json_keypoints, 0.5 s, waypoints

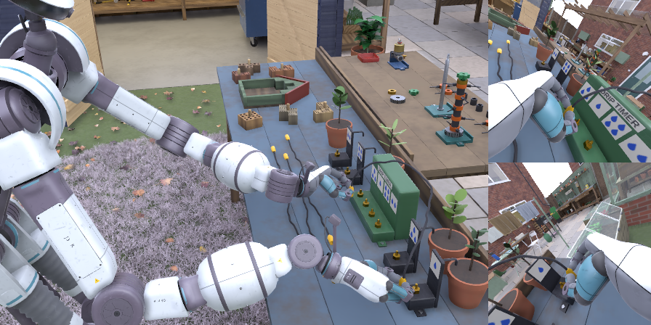R 920 -382 79, 86 23 -45, 25 -97 0, 2, tips 25 41 133, 27 71 135, 9 56 78. L 920 46 78, 86 -22 -46, -26 -97 -2, 2, tips 26 -41 134, 27 -71 136, 8 -55 79. Base. Camera 468 -1301 954, 8 87 -48, 99 -11 -4
{"right": {"points": [816.8, -409.2, 133.9, 917.4, -371.4, 79.5, 923.0, -392.8, 79.5], "thumb": [24.6, 41.1, 132.8], "index": [27.0, 71.4, 135.2], "middle": [8.8, 56.0, 78.4]}, "left": {"points": [817.2, 72.3, 133.7, 917.3, 35.3, 77.8, 923.0, 56.4, 78.2], "thumb": [26.1, -41.0, 133.8], "index": [27.0, -70.9, 135.6], "middle": [8.5, -55.5, 78.7]}, "base": [0.0, 0.0, 0.000]}

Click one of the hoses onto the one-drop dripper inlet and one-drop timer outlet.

{"right": {"points": [858.7, -390.9, 129.0, 960.6, -353.7, 76.7, 965.7, -373.0, 76.7], "thumb": [25.6, 47.6, 130.3], "index": [27.8, 65.4, 131.8]}, "left": {"points": [857.8, 54.5, 130.8, 959.5, 20.1, 76.2, 964.6, 39.4, 77.1], "thumb": [26.8, -51.5, 129.3], "index": [29.0, -60.4, 130.1], "middle": [8.5, -55.2, 79.0]}, "base": [0.1, 0.0, 0.000]}
